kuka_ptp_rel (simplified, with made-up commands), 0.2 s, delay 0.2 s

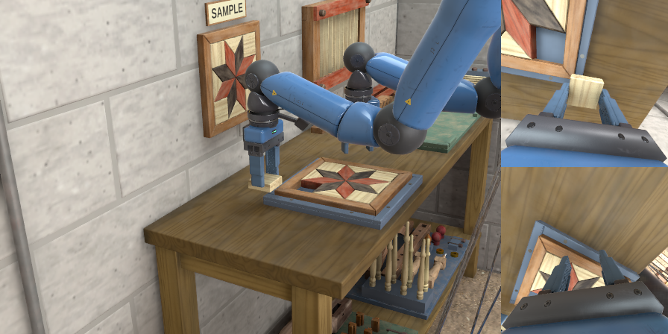R joints -15 5 107 0 -112 -115, 442 -116 72, -1 0 -100, -76 -65 0, 54. L joints -6 19 88 0 -108 7, 546 165 75, 0 0 -100, -1 100 0, 56. Torso joints 724. Base. Camera -103 1246 580, 50 -79 -36, -85 -52 -4

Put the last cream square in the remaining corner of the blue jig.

R: PTP_REL {A1 5.30, A2 -0.05, A3 0.01, A4 -0.12, A5 0.42, A6 2.53}
L: PTP_REL {A1 -3.84, A2 -2.00, A3 2.37, A4 0.03, A5 -0.36, A6 3.85}
L: GRIP(51.6)
